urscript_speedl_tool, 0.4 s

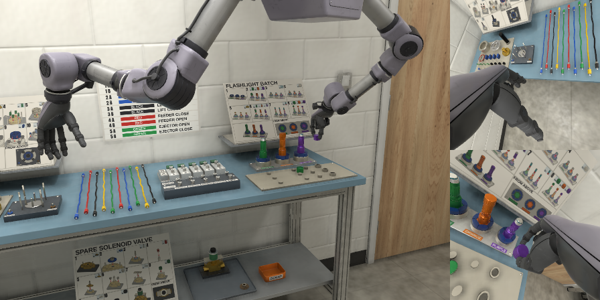R 396 396 1556, 0 100 0, -22 0 98, 13, tips 14 27 124, 22 66 125, 5 44 64, -12 41 56, -27 39 52. L -431 261 963, 32 93 -19, 78 -37 -51, 96, tips 15 12 123, 26 -105 124, 5 -106 125, -16 -106 122, -40 -102 103. Base. Camera 1402, -1 28 96, 100 3 0

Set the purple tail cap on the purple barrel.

speedl(in_tool([0.045, 0.116, -0.051, 0.01, -0.01, -0.68]), a=5) # right
rq_move(255) # right
set_thumb([0.000, 0.000, 0.000]) # right
set_index([0.000, 0.000, 0.000]) # right
set_middle([0.000, 0.000, 0.000]) # right
set_ring([0.000, 0.000, 0.000]) # right
set_little([0.000, 0.000, 0.000]) # right
speedl(in_tool([0.000, 0.000, 0.000, 0.00, 0.00, 0.00]), a=5) # left
rq_move(0) # left
set_thumb([0.000, 0.000, 0.000]) # left
set_index([0.000, 0.000, 0.000]) # left
set_middle([0.000, 0.000, 0.000]) # left
set_ring([0.000, 0.000, 0.000]) # left
set_little([0.000, 0.000, 0.000]) # left
set_base([0.000, 0.000, 0.000])
